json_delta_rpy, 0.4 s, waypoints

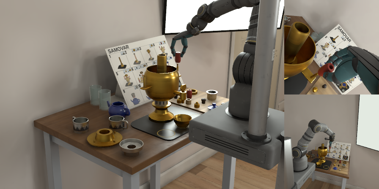R 493 -161 271, 3 6 -100, 98 18 4, 16, tips 12 25 104, 21 55 105, 5 54 105. Base. Camera -581 1220 730, 64 -68 -35, -73 -68 -1

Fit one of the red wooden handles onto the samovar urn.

{"arm": {"position": {"x": 0.1, "y": 0.0, "z": -43.9}, "rotation": {"roll": -0.2, "pitch": -0.2, "yaw": 0.0}, "grip": 0.02, "thumb": {"thumb_x": 1.2, "thumb_y": 13.2, "thumb_z": -4.1}, "index": {"index_x": -2.0, "index_y": -9.0, "index_z": -3.0}, "middle": {"middle_x": -0.1, "middle_y": -5.2, "middle_z": -2.0}}, "base": {"forward": 0.0, "left": -0.1, "turn_left": 0.0}}
